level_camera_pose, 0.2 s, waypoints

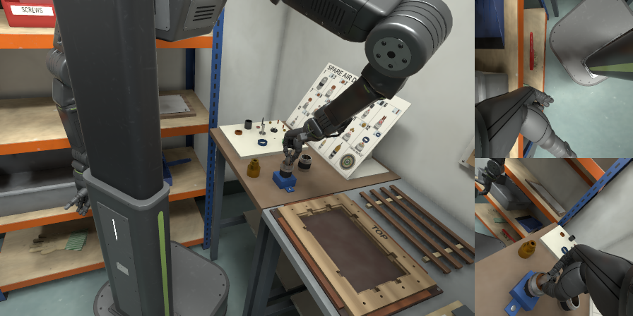R 203 473 750, -1 100 2, -49 -2 87, 8, tips 14 25 105, 12 55 105, 6 38 53, -9 36 47, -18 35 43. L -480 750 744, -36 58 -73, -12 -81 -58, 81, tips 13 10 103, 18 -89 104, 3 -90 105, -11 -90 102, -24 -88 86. Base. Camera 1375, 5 55 83, 100 -9 0
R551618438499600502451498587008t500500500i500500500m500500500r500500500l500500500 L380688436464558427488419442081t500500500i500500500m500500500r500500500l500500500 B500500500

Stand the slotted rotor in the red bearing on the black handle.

R551618438499600502451498587011t500498500i500502500l501499501 L380688436464558427488420442081
